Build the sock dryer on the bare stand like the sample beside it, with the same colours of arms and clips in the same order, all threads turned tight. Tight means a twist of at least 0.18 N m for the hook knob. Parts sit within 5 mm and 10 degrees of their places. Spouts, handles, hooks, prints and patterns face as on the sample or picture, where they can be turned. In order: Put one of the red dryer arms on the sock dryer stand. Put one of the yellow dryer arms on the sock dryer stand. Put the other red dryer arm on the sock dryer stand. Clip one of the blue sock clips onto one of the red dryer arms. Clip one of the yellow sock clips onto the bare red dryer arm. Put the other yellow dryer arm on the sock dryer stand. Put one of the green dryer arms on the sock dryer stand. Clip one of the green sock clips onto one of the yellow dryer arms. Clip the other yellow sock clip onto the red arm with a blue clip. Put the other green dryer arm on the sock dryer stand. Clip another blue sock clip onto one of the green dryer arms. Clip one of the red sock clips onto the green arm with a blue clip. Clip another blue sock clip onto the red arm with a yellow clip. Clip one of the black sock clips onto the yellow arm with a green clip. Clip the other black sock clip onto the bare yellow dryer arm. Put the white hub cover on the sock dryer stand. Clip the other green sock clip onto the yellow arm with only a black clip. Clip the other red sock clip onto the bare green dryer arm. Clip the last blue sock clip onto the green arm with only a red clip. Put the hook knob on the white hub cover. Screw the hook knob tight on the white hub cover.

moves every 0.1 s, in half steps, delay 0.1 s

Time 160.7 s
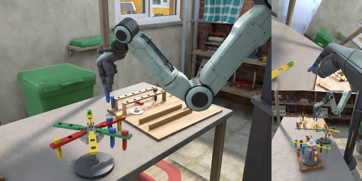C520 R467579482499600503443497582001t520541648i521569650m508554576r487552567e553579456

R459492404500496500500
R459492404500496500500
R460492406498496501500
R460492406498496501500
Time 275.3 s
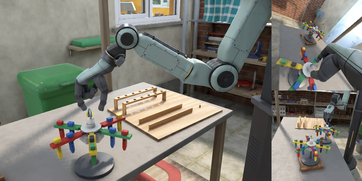C520 R462584443500600500400500506023t519526649i520586650m508553590r487548580e571560452

R503528503
R507516515
R516504526
R528500524
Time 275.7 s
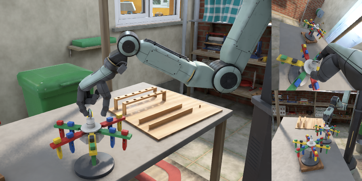C520 R463589445500600500400500506025t519526649i520587650m508553590r487548580e574561453

R536500514
R537500498
R533500483i500496500
R521500469
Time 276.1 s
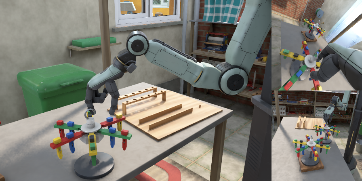C520 R471589446500600500400500507026t519526649i519589650m508553590r487548580e580564454

R507502462i501495500
R490502464
R474500469500500500500
R463500484
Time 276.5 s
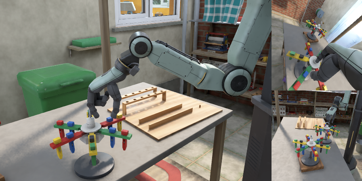C520 R471589439500600500400500507023t519525649i520582650m508552589r487548580e581564452

R459500498i499503500
R464500517i499504500
R475500529i499505500
R488500529i499505500
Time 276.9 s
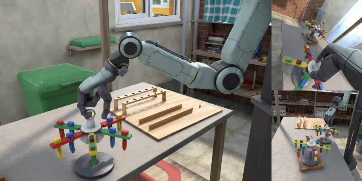C520 R463589441500600500400500507023t519525649i520583650m508552590r487548580e574561452

R497498524i499505500
R500488513i498505500
R500478506t500502500i499502501
R494470500t500506500i500494500
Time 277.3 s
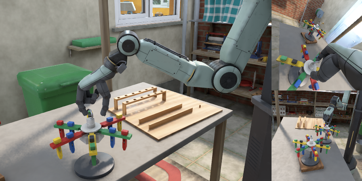C520 R463587444500600500400500507026t519525649i519588650m508552590r487548580e573561453

R490468495t500509500i501500500
R488478492i500498500
R484492490t500504499i500494499m500500499r500500499
R488500492t500499500i500499500m499500500r500500501
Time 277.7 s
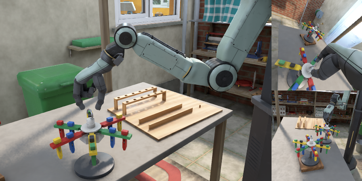C520 R460582443500600500400500507015t520534649i520585650m508552589r487548579e569559452

Rt500502500i500497500r500500501
Ri501497500m500500501r500500501
R503498500t500504500i500496500
Ri500495500
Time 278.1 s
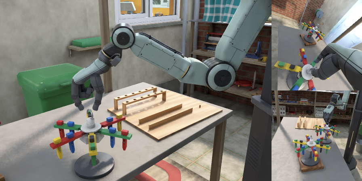C520 R459582442500600500400500507011t520536649i521581650m508552590r487548580e568559452

Ri500496500
Ri501495500
Rt500504499i500495499m500500499r500500499
R500502500t499500500i500499500m500501500
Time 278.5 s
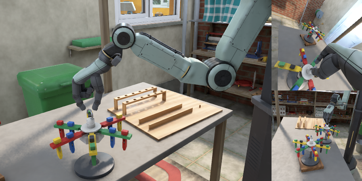C520 R459582442500600500400500507008t520537649i521576650m508552590r487548580e568559452

R500514500500498500500t500501500i500498500m500501500
R500528500500496500500t501507498i501492498m500500498r500500498
R501530502t501500500i500499500m500499500r500500501
R501524502500504500500t500498501r500500501
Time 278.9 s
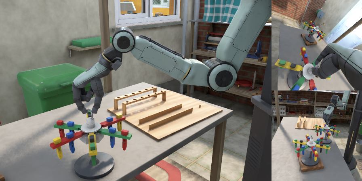C520 R459586442500600500400500505002t519540648i522571649m508553588r487548579e569559452

R500514500500530500500t500499501i499503501m500500501r500500501
R499504498500556500500t501507498i501494498m500500498r500500498
R499500498500568500500t501515496i502486496m500500496r500500496
R497498500501572502500t502516495i502486496
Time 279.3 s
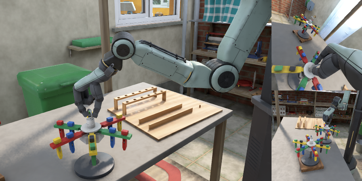C520 R459589442500600499406500533002t519540648i522570649m508552588r487548579e570560450

R496496501503574500500t502512496i501492497m500500496r500500496
R494496500502576499500t501493502i498511503m500500503r500500503
R494498500500580500500t501491503i498511504m500500503
R494498500500582500500t502491503m500500503
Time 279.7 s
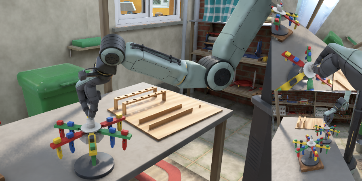C520 R459589443500600500439500579000t517543647i522566648m508552586r487548577e563556444

R497498500502582499500t504493502m500500502
R497496500502560499500t505494501i499504500
R499498498502500499500t505495501
R500498500502446499500t505498500i499504500
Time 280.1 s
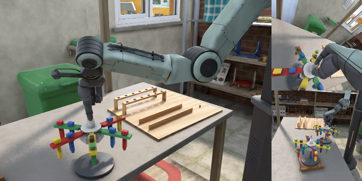C520 R458589442500600500482500598010t518534650i521573650m508552589r487548579e550546438

R504490502500444500500t504501500i500501500
R504478502t499504499
R500472500500494500500t498504499
R496472498
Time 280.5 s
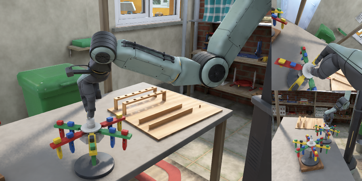C520 R459585443500600500454500589009t522535649i521575650m508552589r487548579e557552440

R496480498500478500500
R502492499500444500500t499501500
R506498500500424500500
R505498503498424501500
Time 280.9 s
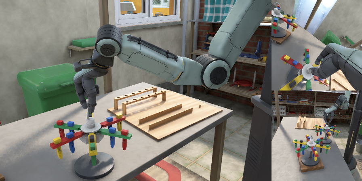C520 R459582442501600501430500572007t520537649i521575650m508552589r487548579e560554442

R503500500498426501500
R499502498498428501500
R499500498498430501500
R503500500498430501500
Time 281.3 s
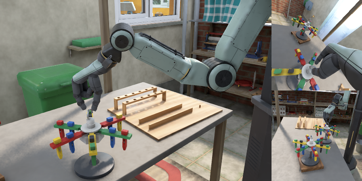C520 R459582442500600501401500516007t519537649i521575650m508552589r487548579e568559451

R504498502498430501500
R503500503499428498500
R498500501499428498500
R498500501497428500500
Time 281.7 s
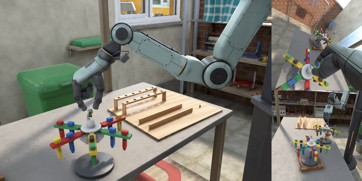C520 R459582442500600501407500462007t519537649i521575650m508552589r487548579e565558456

R500502500497426500500
R503500500499424498500
R501498502499420498500
R500500503499418498500
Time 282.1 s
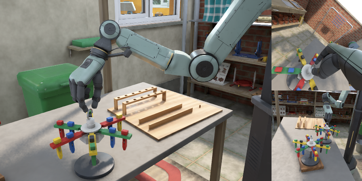C520 R460582442499600501438500422007t519537649i521575650m508552589r487548579e558553460

R500500503499418498500
R501498502499418498500
R501498502500420497500
R501498502500426497500
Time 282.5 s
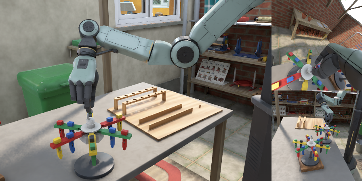C520 R460582443499600500504500400007t519537649i521575650m508552589r487548579e538538464

R500498500500430500500
R500498500501448504500
R503498500500474513500
R504510502499492511500
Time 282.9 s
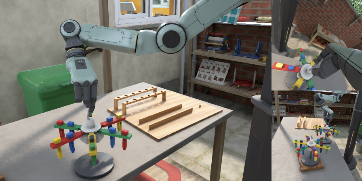C520 R459582443495600500541502409007t519537649i521575650m508552589r487548579e531530462

R504524502
R501530502
R498528501i500499500
R499518498500502494500t501503499
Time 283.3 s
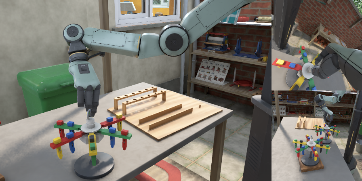C520 R460588443493600499542502409008t519537649i521575650m508552589r487548579e532531462

R499506498502508487500t501508498i501494498m500500499r500500499
R499498498501526489500t502513497i502489497m500500496r500500496
R502498499499550496500t502517495i502486495
R504500499500564500500t503515495i502489496m500500496r500500496
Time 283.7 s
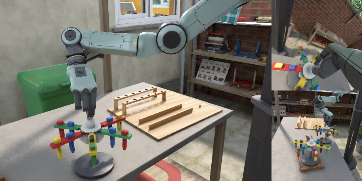C520 R459588443500600501528500404000t518542648i522567648m508552587r487548577e530529463

R506498498498570501500t501495501i498509503m500500499r500500499
R506498495498576501500t502492503i497514505m500500504r500500504
R505498493500580500500t503497501i499508503
R503500495500580500500t504505499i500497499m499500500r500501500
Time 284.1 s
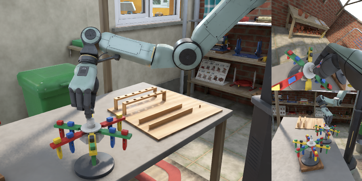C520 R459588443500600500473500404002t515541648i521572650m508552587r487548577e544544464

R503500497500580503500t505506499m500500496r500500496
R504500499500578503500t504504499i500497499r500500496
R505498496498574501500t504501500i500501500m500500496r500500497
R502498493500572500500i500502501r500501498
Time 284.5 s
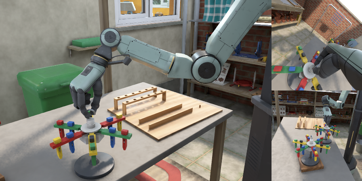C520 R459589443501600500424501435000t515543647i522568649m508552585r487549575e560555460

R500498494501572502500t505499501m500500499r500501500
R500498494501570502500m500500501r500500501
R502498496501570502500m500500502r500500502
R502498496501570502500i499502500m500500502
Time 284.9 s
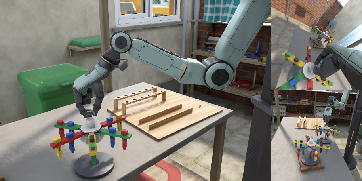C520 R459589443501600500401501484000t514541648i522569650m508552584r487549574e568559455

R499500496501570502500m500500502r500500502
R499500496501570502500t505499500i499502500m500500502
R500498497501570502500r500499502
R499498498501572502500
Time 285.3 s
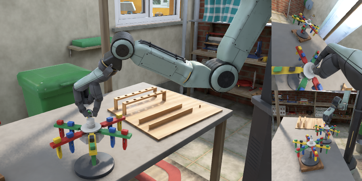C520 R459589443500600500407500536000t514542648i522570649m508552586r487549576e569559450

R499498498500574500500m500500501
R499498498500578500500t506502500i500499500m500501500
R499498498503580500500t506504500i500497500m500500497r500501497
R499498498502580499500m500500496r500500496
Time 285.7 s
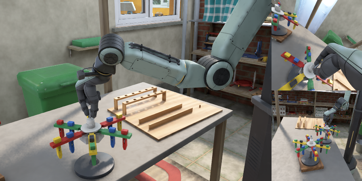C520 R459589443500600499441500581000t514541647i522570649m508553587r487548577e562555443

R499498498500580500500t506503500i500499499m500500496
R499498498502556499500t506502500i500499499r500500498
R499498498502494499500t506500501i499501500m500500502r500500502
R499498498500442500500t505496501i499505501r500500505
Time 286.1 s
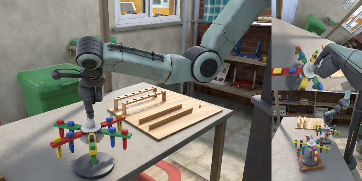C520 R459589443501600500476500597000t515543647i522569649m508553583r487549574e551548438

R500488500500448500500t505495501i499506501m500502504r500500506
R500476500500478500500t504494501m500500503
R499472498m500500503r500500502
R499474498m500500502
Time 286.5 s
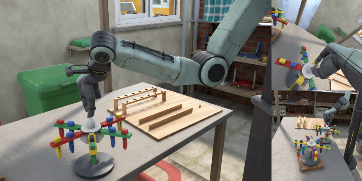C520 R459585443501600500453500588007t520538649i521574650m508553587r487549579e556551440

R499480498500476500500t499500500m500500502
R503490500498440501500t500501500
R506498500498424501500
R504500502500424500500
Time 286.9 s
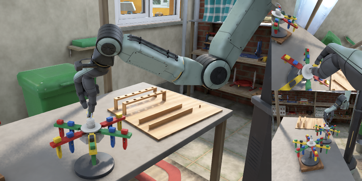C520 R459582442501600500424500565007t520538649i521575650m508553589r487548580e562556444

R501502502500426500500
R500502500498428501500
R502500499498428501500
R503500500498430501500
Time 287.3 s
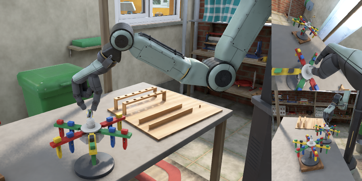C520 R459582442501600501401500514007t520538649i521575650m508553589r487548580e568559451

R503500500498430501500
R501500502497430500500
R500500500497430500500
R501502502499426498500
